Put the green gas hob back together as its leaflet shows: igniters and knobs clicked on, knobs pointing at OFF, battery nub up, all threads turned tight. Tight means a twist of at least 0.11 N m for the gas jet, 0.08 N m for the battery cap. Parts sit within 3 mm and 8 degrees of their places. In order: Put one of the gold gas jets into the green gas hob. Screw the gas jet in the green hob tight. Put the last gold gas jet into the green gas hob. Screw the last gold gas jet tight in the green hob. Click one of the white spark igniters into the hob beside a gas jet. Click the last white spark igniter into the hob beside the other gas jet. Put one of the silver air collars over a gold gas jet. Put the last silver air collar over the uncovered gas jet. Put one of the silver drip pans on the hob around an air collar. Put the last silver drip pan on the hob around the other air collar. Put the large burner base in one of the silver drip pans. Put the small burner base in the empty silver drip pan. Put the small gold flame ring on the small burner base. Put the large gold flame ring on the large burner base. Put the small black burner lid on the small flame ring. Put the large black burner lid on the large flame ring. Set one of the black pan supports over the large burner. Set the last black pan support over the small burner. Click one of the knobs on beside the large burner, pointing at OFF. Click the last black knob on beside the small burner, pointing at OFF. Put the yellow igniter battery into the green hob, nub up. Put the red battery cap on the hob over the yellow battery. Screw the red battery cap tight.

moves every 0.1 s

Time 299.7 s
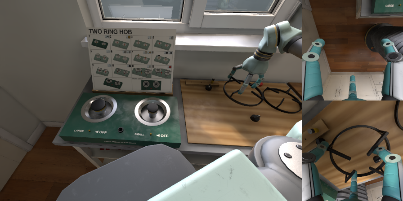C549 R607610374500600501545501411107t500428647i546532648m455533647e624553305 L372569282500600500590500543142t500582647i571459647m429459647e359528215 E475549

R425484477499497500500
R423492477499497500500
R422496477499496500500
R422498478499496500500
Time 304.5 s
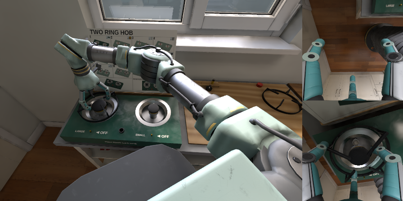C549 R433615354500600500567500425107t500428647i546532648m455533647e503562340 L373571281500600500590500543142t500582647i571459647m429459647e360529214 E475549

R502510499
R502505499
hold
hold
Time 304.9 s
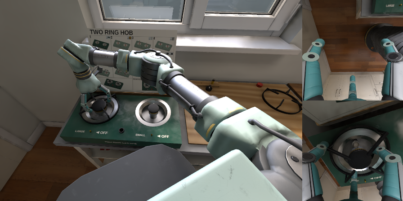C549 R433618354500600500566500425107t500428647i546532648m455533647e503564339 L373571281500600500590500543142t500582647i571459647m429459647e360529214 E475549

hold
R501499499t500512502i496494501m505493501
R501498499t500503502i507500502m493500502
R501497499t500497502i520508500m480508501
R502497499t500493501i523509498m476510499
R502496498t500492499i519507496m480506496
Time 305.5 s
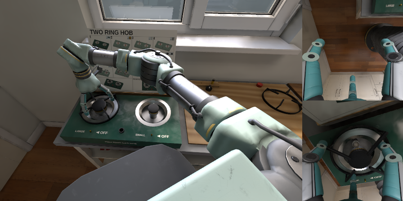C549 R433618354500600500566500425139t500422648i566540648m434541648e502563339 L373571281500600500590500543142t500582647i571459647m429459647e360529214 E475549

R503494499t500492498i509502498m491502498
R508483498t500497499i503500499m497499499
R518474496
R540475492
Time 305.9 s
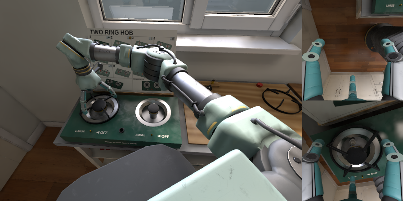C549 R437612353500600500566500425142t500417646i571541646m429541647e505561341 L373571281500600500590500543142t500582647i571459647m429459647e360529214 E475549

R561484488
R577494486500500500500e573508523
R582497484e574512517
R583499484
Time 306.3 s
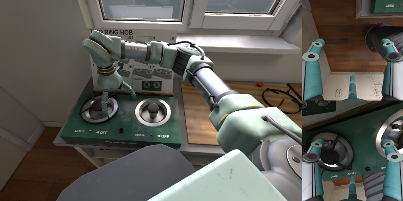C549 R462609348499600501566501425142t500418647i571541646m429541647e529562349 L373570281500600500590500543142t500582647i571459647m429459647e360529214 E475549

R583499484
R583500484
R584499485
R584499487
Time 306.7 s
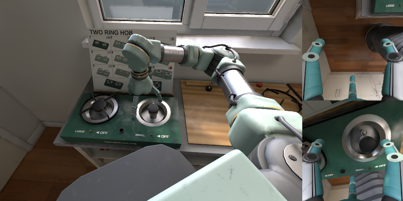C549 R491610343499600501566501425142t500418647i571541646m429541647e557564350 L373571281500600500590500543142t500582647i571459647m429459647e360529214 E475549

R584499488
R584500489
R583499490
R583499492
